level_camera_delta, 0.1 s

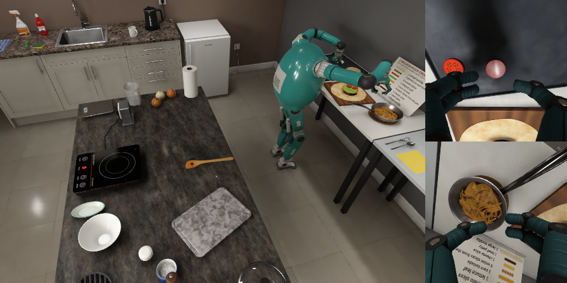R 1214 1100 1662, 21 98 -3, -72 17 67, 26, tips 0 -22 129, 12 21 131, -12 21 131. L 1102 1230 2235, 1 100 0, 100 0 8, 50, tips 0 34 131, 12 -33 132, -12 -33 132. Base. Camera 2151, 0 69 72, 100 0 0

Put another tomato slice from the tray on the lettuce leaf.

R500500500500500500501t500500500i500500499m500500500 L501521500500500500499i500500500m500500500 B500500500
